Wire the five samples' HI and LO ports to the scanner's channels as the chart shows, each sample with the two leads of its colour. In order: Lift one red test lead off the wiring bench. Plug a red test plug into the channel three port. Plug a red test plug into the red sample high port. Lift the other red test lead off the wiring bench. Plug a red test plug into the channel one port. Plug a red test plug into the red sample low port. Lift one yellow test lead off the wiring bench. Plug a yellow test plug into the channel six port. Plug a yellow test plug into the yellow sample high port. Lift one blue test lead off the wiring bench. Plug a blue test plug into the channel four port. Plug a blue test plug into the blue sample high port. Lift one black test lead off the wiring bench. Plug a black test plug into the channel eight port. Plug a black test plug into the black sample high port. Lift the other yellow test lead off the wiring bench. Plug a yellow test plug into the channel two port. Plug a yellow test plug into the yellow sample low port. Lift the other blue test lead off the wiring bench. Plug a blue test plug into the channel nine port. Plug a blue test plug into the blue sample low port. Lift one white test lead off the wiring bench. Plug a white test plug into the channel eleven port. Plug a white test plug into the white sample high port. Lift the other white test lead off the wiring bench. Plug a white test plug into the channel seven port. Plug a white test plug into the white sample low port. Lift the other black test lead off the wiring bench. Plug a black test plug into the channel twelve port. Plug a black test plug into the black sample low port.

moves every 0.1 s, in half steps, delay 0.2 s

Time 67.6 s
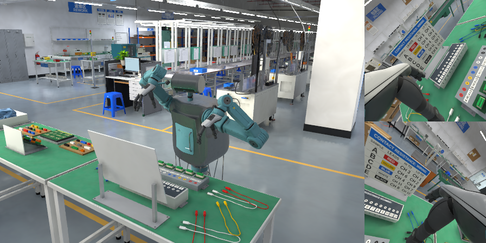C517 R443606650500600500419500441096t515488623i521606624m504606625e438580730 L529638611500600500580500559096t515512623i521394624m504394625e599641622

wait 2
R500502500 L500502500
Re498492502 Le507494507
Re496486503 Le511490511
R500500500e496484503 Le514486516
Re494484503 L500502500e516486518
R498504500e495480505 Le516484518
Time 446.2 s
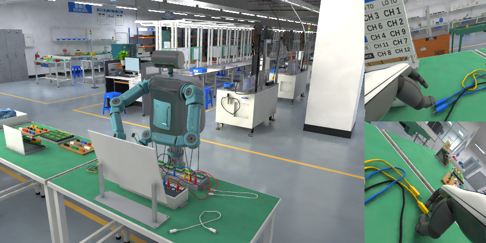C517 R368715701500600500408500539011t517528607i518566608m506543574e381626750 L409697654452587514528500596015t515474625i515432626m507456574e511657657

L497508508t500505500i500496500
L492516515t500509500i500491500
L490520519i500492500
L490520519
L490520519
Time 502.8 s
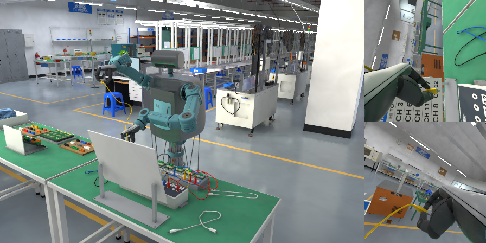C517 R379572660478586453419457459000t518535606i519556608m507545563e380555759 L419659629506581441595514528000t517464624i518443625m506455563e503620628

B499501501
B494506507
B484515518
B473525529
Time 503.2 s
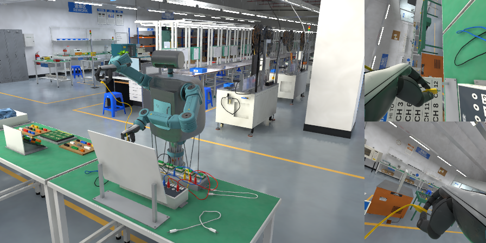C517 R379572660478586453419457459000t518535606i519556608m507545563e380555759 L419659629506581441595513528000t517464624i518443625m506455563e503620628

B464533538
B459537543
B457539546
B458538545
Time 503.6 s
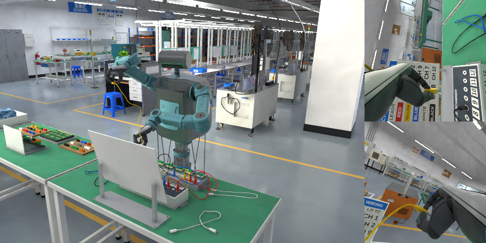C517 R401572652482586452423457453000t518535606i519556608m507545563e394555750 L443659623511581442593513535000t517464624i518443625m506455563e528620630

B462534541
B469527534
B478519524
B489510512
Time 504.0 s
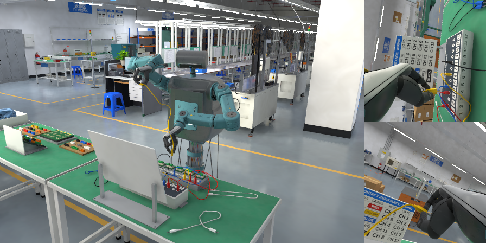C517 R441572641488586450430457443000t518535606i519556608m507545563e420555738 L486659619518581444587514547000t517464624i518443625m506455563e569620637

L494500499
hold
hold
hold
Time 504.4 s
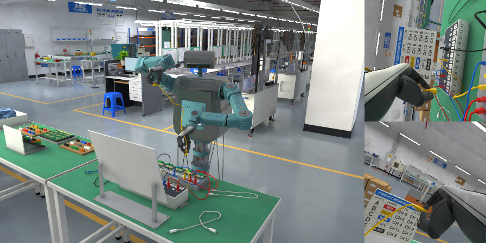C517 R455572639491586449433457440000t518535606i519556608m507545563e429555735 L501659619521581445585514551000t517464624i518443625m506455563e582620641

hold
hold
Lt505477490
hold
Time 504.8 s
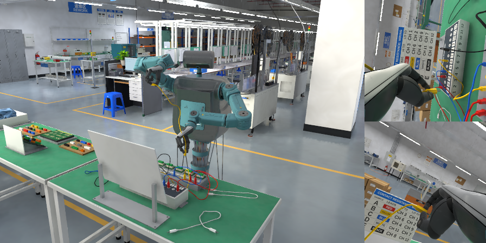C517 R454572639491586449433457440000t518535606i519556608m507545563e428555735 L500659619521581445585513551000t517464624i518443625m506455563e581620640

hold
hold
hold
hold
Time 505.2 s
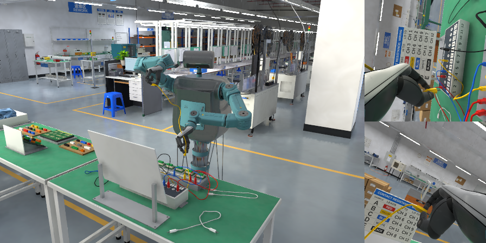C517 R454572639491586449433457440000t518535606i519556608m507545563e429555735 L500659619521581445585513551000t518464624i518443625m506455563e582620640

R498506498503500490500 L487500476
R493514495508500481500 L474502450
R483534488511502473500 L462506431
R478554481512502469500 L457510424
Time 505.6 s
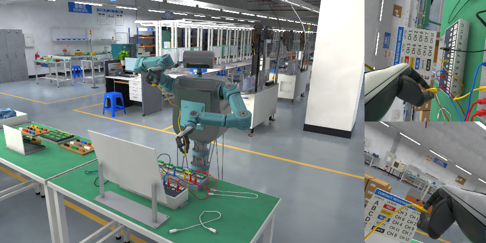C517 R454573639493586450432459440000t518535606i519556608m507545563e428556735 L499659617521581445585513551000t518464624i518443625m506455563e581620640

R475572475512502467500 L457520422
R471584472514502467500 L461530423e460500501
R469592472514502469500 L467546427e459506503
R469594470512502469500 L472560436
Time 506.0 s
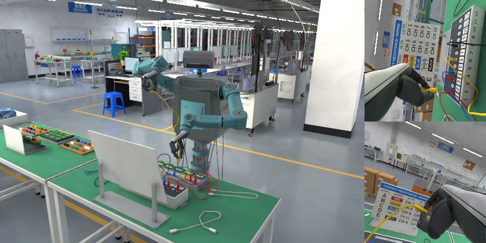C517 R450583636511590458424480438000t518535606i519556608m507545563e425563732 L491661602521581445585513552000t518464624i518443625m506455563e574620640

R469594470512502469500e492554485 L482576451
R471588472512500469500 L490580465
R477574477512502469500 L499572478t502477490
R480560481512502469500 L501554488
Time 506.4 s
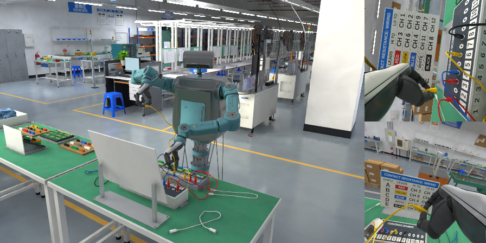C517 R445603630531589467422504438000t518535606i519556608m507545563e423575729 L484673589521581445585513552000t519464624i518443625m506455563e565623642

R487536488509502473500 L502530496
R493518495506500481500
R498504500503500490500 L500502500
R500500500
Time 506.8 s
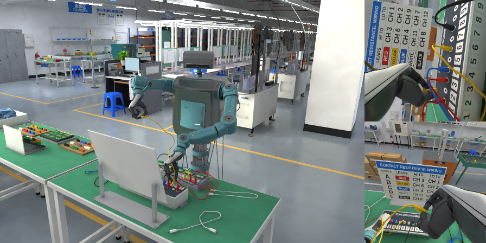C517 R441616626550583474425527440000t518535606i519556608m507545563e424584725 L484684585521581445585513551000t518464624i518443625m506455563e562628644

hold
hold
hold
hold
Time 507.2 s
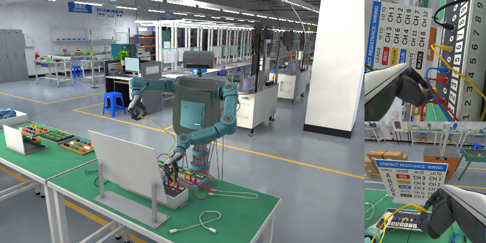C517 R441616626554581475426531440000t518535606i519556609m507545563e424585725 L484685585521581445585513551000t518464624i518443625m506455563e562628644

R498500500
R496500500
Lt501477490
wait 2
L498506500503500494500
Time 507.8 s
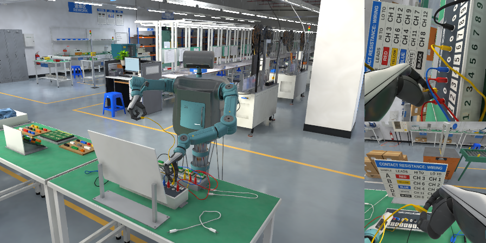C517 R441616626554581475426531440000t518535606i519556609m507545563e424585725 L484685585521581445585513551000t518464624i518443625m506455563e562628644

L498510498506500487500
L496510498506500483500
L496508498506500485500
L496508500
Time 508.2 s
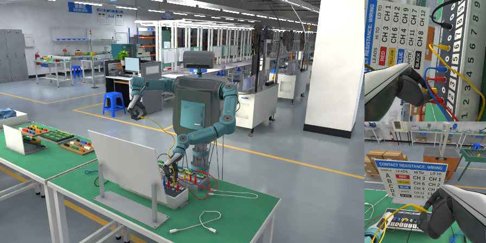C517 R441616626553581475426531440000t518535606i519556609m507545563e424585725 L484686585524581446585509552000t517464624i518443625m506455563e560627644

L500508500502500496500
L500508500
L500508500
L500510500
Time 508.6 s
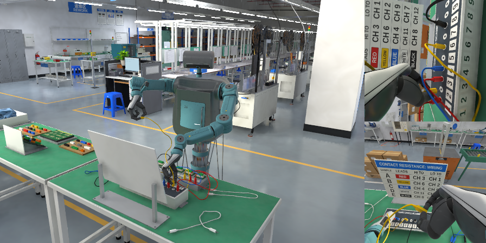C517 R441616626553581475426531440000t518535606i519556609m507545563e424585725 L484688585530580449586501552000t517464624i518443625m506455563e556627645

L500508500
L500506500
hold
L502504500
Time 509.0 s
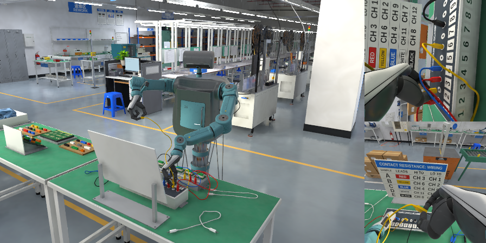C517 R441616626554581475426531440000t518535606i519556609m507545563e424585725 L484689585530580449586501552000t517464623i518443625m506455563e555627646

hold
hold
L502510500t502471486i505530484
L502516500t502469485i505531483
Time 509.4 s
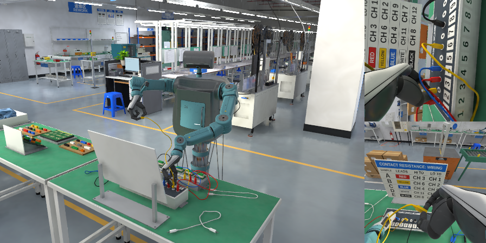C517 R441616626554581475426531440000t518535606i519556609m507545563e424585725 L484689585530580449586501552000t517464623i518443625m506455563e555627646

L504520502
L505522505
L507524505
L509528505
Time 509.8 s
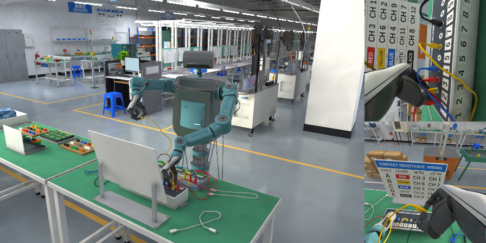C517 R441616626554581475426531440000t518535606i519556609m507545563e424585725 L484691585530580448586501552000t515463623i516443625m506455563e555628646

L511534505e502506504
L511534505
L513530506
L512528503
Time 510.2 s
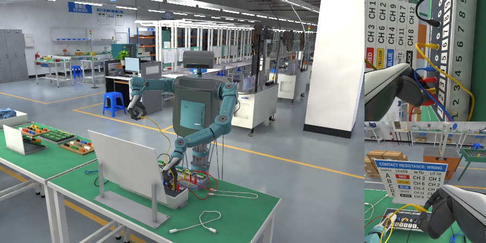C517 R441616626554581475426531440000t518535606i519556609m507545563e424585725 L484693586529580447586502551000t514463623i516443625m506455562e555629647

L508516499
L504504497
L504502497
hold
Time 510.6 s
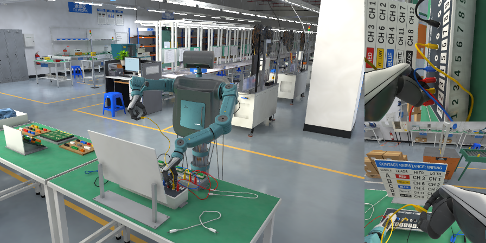C517 R441616626554581475426531440000t518535606i519556609m507545563e424585725 L484693586529580448586502551000t514462623i516442625m506455562e555629646

hold
L504504498
L500500500500500500500
hold
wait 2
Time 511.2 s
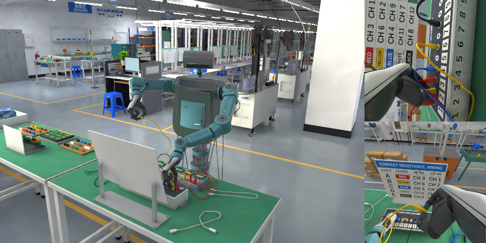C517 R441616626554581475426531440000t518535606i519556609m507545563e424585725 L484692586530580449586501551000t514462623i516442625m506455562e555628646

L500500500
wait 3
Lt505470486i507533482
Lt504475489i506529486m500500501
Lt502490496i502513494m500502504
Lt501506500i500495499m500503507
Lt500511501i499490500m500501510
Lt500512501i499489501m500499509
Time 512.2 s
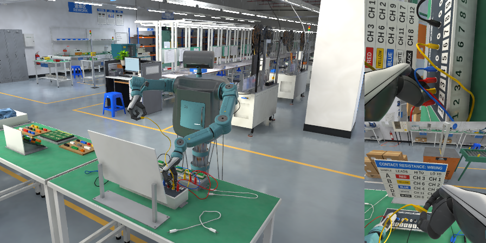C517 R441616626554581475426531440000t518535606i519556609m507545563e424585725 L484692586530580449586501551000t515463623i516442625m507456563e555628646

hold
Lt501503500i500498500m499499505
Li500501500m499499504
L500496502t500499500
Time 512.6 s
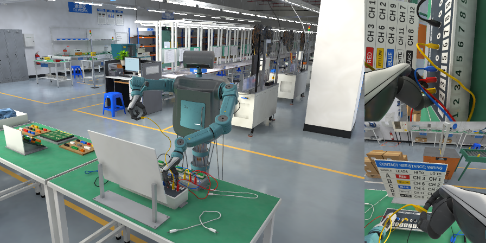C517 R441616626553581475426531440000t518535606i519556609m507545563e424585725 L484692586530580449586501551015t515474624i515431625m507457574e555628646

L499488506m500499501
L495476511
L492464517
L487452521m500500498
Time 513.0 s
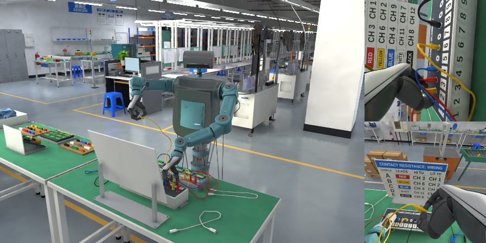C517 R441616626554581475426531440000t518535606i519556609m507545563e424585725 L484691586530580449586501551016t515474624i515432625m506456577e555628646

L487446525500500498500
L500450536
L522464549
L540470565e554492486
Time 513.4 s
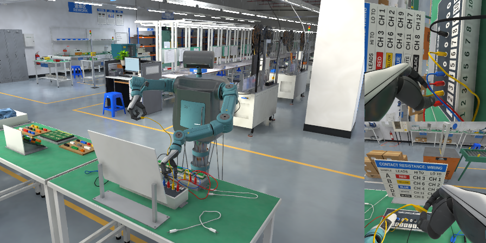C517 R441616626554581475426531440000t518535606i519556609m507545563e424585725 L482682590530580448586501551015t515474624i515432625m506456575e557625644

L551466581e560490487
L550454587506500503500e562486489
L544444586513502510500e561484491
L529430576522506515500e554476490
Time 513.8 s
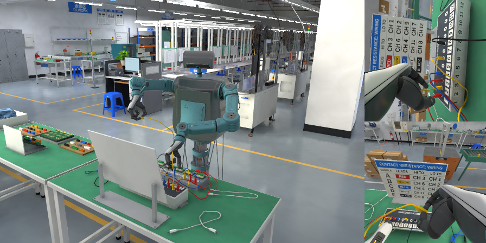C517 R441616626554581475426531440000t518535606i519556609m507545563e424585725 L488674604530580448586501551015t515474624i515433625m506456575e567623641

L511416562528508520500e541468491
L488406545530510522500e523464491
L470402531531510524500e505464491
L458400517532508522500e489464489
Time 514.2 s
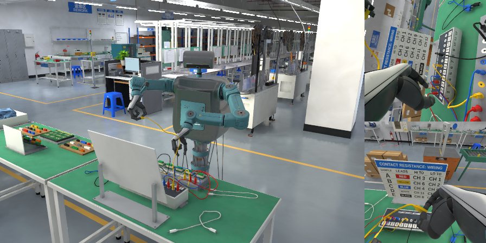C517 R441616626554581475426531440000t518535606i519556609m507545563e424585725 L494662619521587456588503548015t515474624i515433625m506456575e579618640

L449400508530508522500e477464489
L443402501528510521500
L442404499527510523500
L442406497527508523500
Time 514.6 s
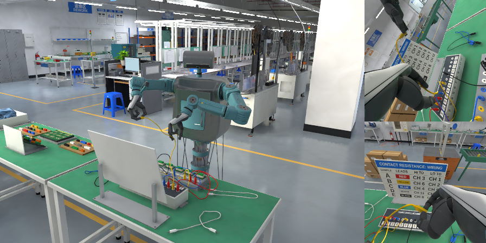C517 R441616626553581475426531440000t518535606i519556609m507545563e424585725 L487642625503597475590508544015t515474624i515433625m506456575e577610637

L440408495529508524500
L440412495529510524500
L444418493529510524500
L447430491529510526500
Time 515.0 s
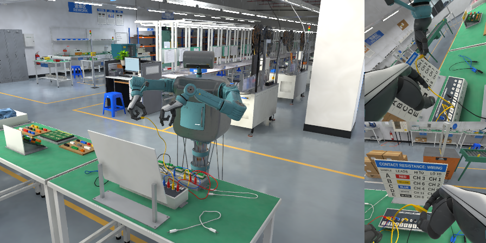C517 R441616626553581475426531440000t518535606i519556609m507545563e424585725 L474622626486599496591514540015t515474624i515433625m506456575e568605636

L449442490529510526500
L449460486527508523500
L446474477527508523500
L447492473520506519500
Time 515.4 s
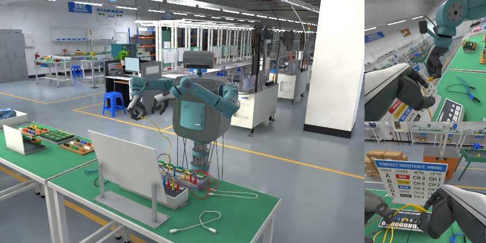C517 R441616626553581475426531440000t518535606i519556609m507545563e424585725 L460604625468592522590523536015t515474624i515433625m506456575e558602638

L451506470509502509500
L467510476
L485504490
hold
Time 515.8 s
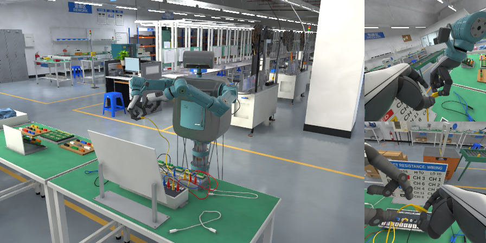C517 R441616626553581475426531440000t518535606i519556609m507545563e424585725 L449601620459584536589528536015t515474624i515433625m506456575e547600641

hold
L500502498
hold
hold
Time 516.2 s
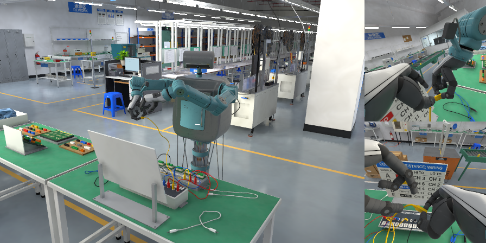C517 R441616626553581475426531440000t518535606i519556609m507545563e424585725 L447601619458584536589529536015t515474624i515433625m506456575e545600642

hold
L498508502510494497500
L496518502519488494500
L494524503523486491500
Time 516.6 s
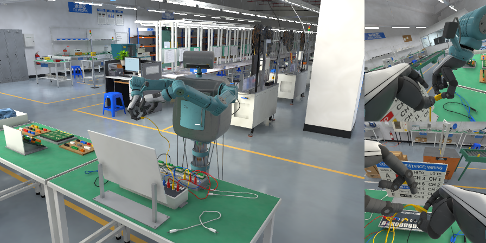C517 R441616626554581475426531440000t518535606i519556609m507545563e424585725 L447602619458584536589528537015t515474624i515433625m506456575e545600642

L494522503523486493500
L494522501523486493500
L494522503521486492500
L491522509513492495500
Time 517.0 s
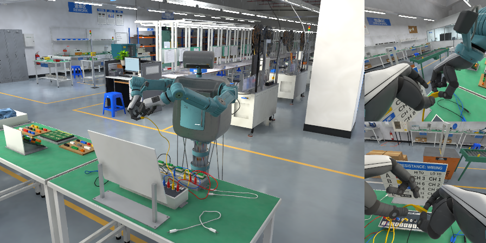C517 R441616626554581475426531440000t518535606i519556609m507545563e424585725 L446606620459579545585516549015t515474624i515433625m506456575e544601642

L488522513504498498500e502508502
L491518511
L493512507
hold
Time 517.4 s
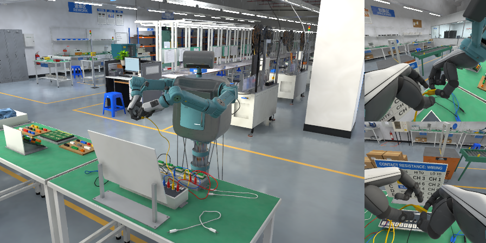C517 R441616626554581475426531440000t518535606i519556609m507545563e424585725 L444611622459576550583510555015t515474624i515433625m506456575e543603643

L498502502
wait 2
Lt500498500i500503500
Lt500496500i500505500
Li500505500
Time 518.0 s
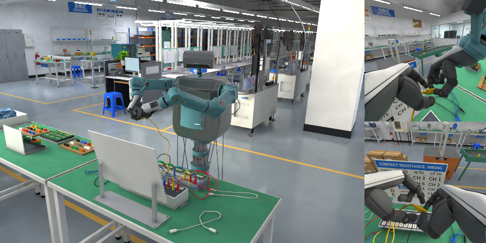C517 R441616626554581475426531440000t518535606i519556609m507545563e424585725 L443612622459576550583510555015t515474624i515433625m506456575e543604643

Lt500496500i500505500
Lt500497500i500505500
Lt500497500i501506500
Lt500497500i501506500
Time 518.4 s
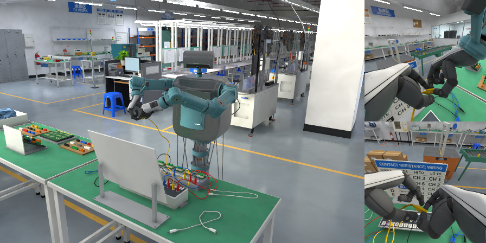C517 R441616626554581475426531440000t518535606i519556609m507545563e424585725 L443612622459576550583510555008t515470624i515438626m506456575e543604643

Lt500496500i500501499
Lt500496500i500500499
Lt500498500
Lt501493498i502512497m500500498
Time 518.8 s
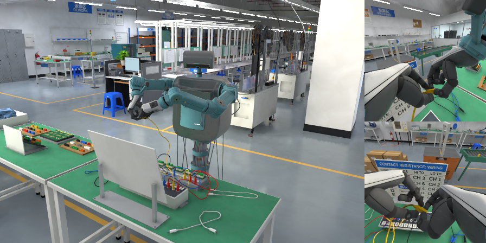C517 R441616626554581475426531440000t518535606i519556609m507545563e424585725 L443612622459576550583510555003t515467624i516442626m506456575e543604643

Lt502484494i504522492m500500497
Lt502477490i505528487m500500497
Li504527487m500500497
Lm500500497
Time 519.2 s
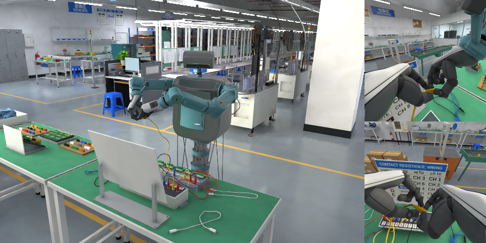C517 R441616626554581475426531440000t518535606i519556608m507545563e424585725 L443612622459576549583510555000t516464624i517443626m506456573e543604643

Lt502478491m500500497
Li505526488m500500497
hold
Rt500509496i502490494 Lt503477490m500500497
Rt500501500i500499500
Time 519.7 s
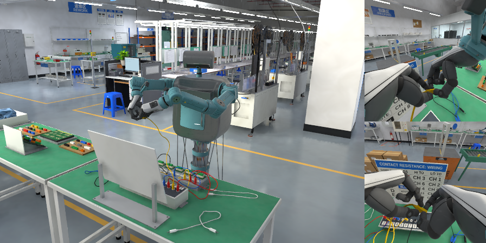C517 R441616626554581475426531440000t518535606i519556608m507545563e424585725 L443612622458576549583510555000t515464624i516444625m506456568e543604643

Rt500499500i500501500 Lm500500497
Rt500498500i500502500
Rt500498499i500503499 Lt504477491m500500497
Rt500497500i500503500
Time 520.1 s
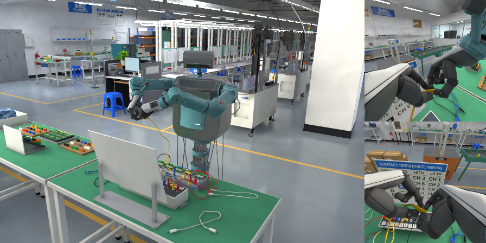C517 R441616626553581475426531440002t518533607i518556609m507545563e424585725 L443612622459576549583510555000t515464624i516444626m506456565e543604643

Rt499493500i499509500m500499504
Ri499507500m500498507
Rt499498500i499505499m500499509
Rt500502500
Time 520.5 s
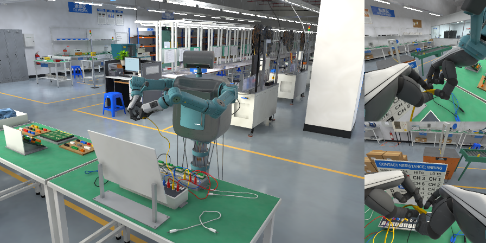C517 R440616626553581475426531440008t518530607i518561609m507544564e424585725 L443612622459576550583510555000t515465624i516444625m506456563e543604643

R498496502m500501504
R494488503
R485476506m500500502
R476466511
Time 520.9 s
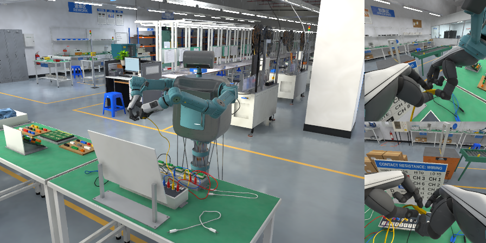C517 R440616626554581475426531440011t517528607i517566608m507543572e424585725 L443612622459576550583510555000t515465624i516444625m506456563e543604643

R476466517 L506500501496500498500
R479476522500498502500 L516500502487500490500
R486488531500494504500 L530502506478498483500
R491496543499490508500 L547506512472498480500
